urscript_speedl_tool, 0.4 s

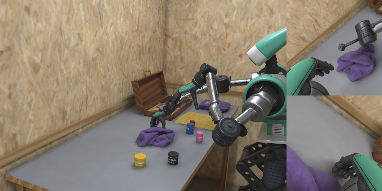R 105 668 1670, 1 100 0, -74 1 67, 62, tips 15 8 125, 21 85 126, 4 85 125, -12 86 122, -27 88 109. L 224 442 1430, 0 100 0, 89 0 -46, 96, tips 15 12 123, 21 -106 124, 4 -106 125, -12 -107 122, -28 -104 102. Base. Camera 690, 1 26 96, 100 -2 0

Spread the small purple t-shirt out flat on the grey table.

speedl(in_tool([0.001, 0.001, 0.024, 0.00, 0.00, 0.00]), a=5) # right
rq_move(91) # right
set_thumb([0.000, 0.000, 0.000]) # right
set_index([0.000, 0.000, 0.000]) # right
set_middle([0.000, 0.000, 0.000]) # right
set_ring([0.000, 0.000, 0.000]) # right
set_little([0.000, 0.000, 0.000]) # right
speedl(in_tool([0.000, 0.000, 0.000, 0.00, 0.00, 0.00]), a=5) # left
rq_move(0) # left
set_thumb([0.000, 0.000, 0.000]) # left
set_index([0.000, 0.000, 0.000]) # left
set_middle([0.000, 0.000, 0.000]) # left
set_ring([0.000, 0.000, 0.000]) # left
set_little([0.000, 0.000, 0.000]) # left
set_base([0.000, 0.000, 0.000])
